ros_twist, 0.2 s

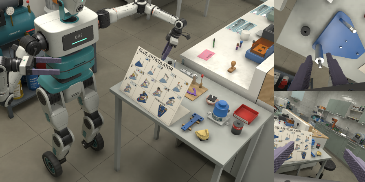R 341 -254 1247, 59 80 -7, 79 -57 23, 128. L 284 579 926, -22 -23 -95, 73 -68 0, 36. Base. Camera 1531 -913 2218, -54 54 -64, 68 73 5

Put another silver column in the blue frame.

right_twist: {linear: {x: 0.000, y: 0.000, z: 0.000}, angular: {x: 0.00, y: 0.00, z: 0.00}}
right_gripper: {position: 0.128}
left_twist: {linear: {x: 0.008, y: 0.000, z: 0.115}, angular: {x: -0.01, y: -0.01, z: 0.00}}
left_gripper: {position: 0.036}
cmd_vel: {linear: {x: 0.000, y: 0.000}, angular: {z: 0.00}}
